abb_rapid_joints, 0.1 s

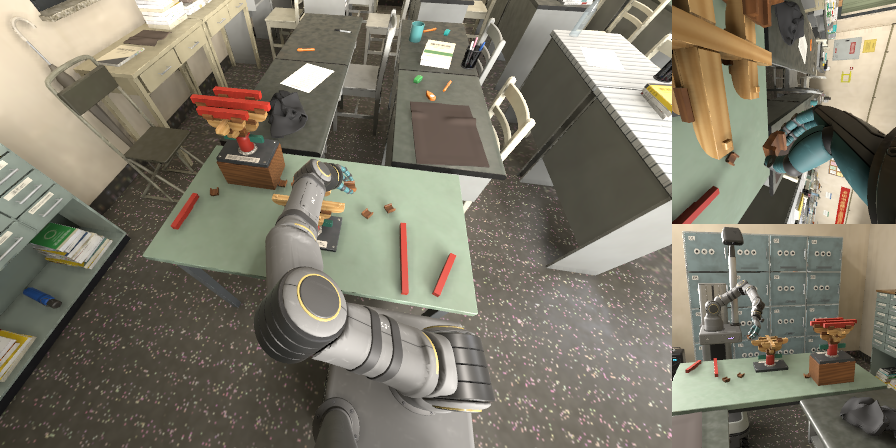R joints -96 56 -74 101 13 31 5, 495 217 223, 19 -59 -78, 95 31 -1, 28, tips 14 20 105, 19 61 105, 4 60 106. Torso joints 585. Base. Head 10 57. Camera 8 172 763, 54 9 -84, 17 -98 0
MoveAbsJ [-96.2,55.8,-73.8,100.7,13.4,31.1,4.8], vmax, fine, tool0;
g_MoveTo 27.6;
Set_thumb [14.0,20.2,104.6];
Set_index [18.7,60.5,104.6];
Set_middle [3.5,60.4,105.7];
Set_torso [584.6];
Set_base [0.0,0.0,0.0];
Set_head [10.0,56.9];

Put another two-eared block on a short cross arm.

MoveAbsJ [-104.2,62.1,-78.3,94.4,13.5,50.6,17.3], vmax, fine, tool0;
g_MoveTo 13.1;
Set_thumb [14.5,29.6,102.7];
Set_index [18.1,56.4,104.1];
Set_middle [3.6,56.6,104.6];
